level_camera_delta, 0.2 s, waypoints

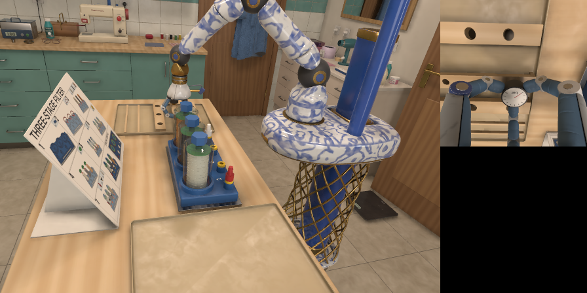R -125 501 1109, 0 100 0, -26 0 -96, 34, tips 0 -24 132, 23 12 132, -22 12 131. Base. Camera 552, 4 49 87, 100 -9 0

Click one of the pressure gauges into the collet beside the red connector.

R526457477500501500486t500508496i489494494m510494494 B500500500
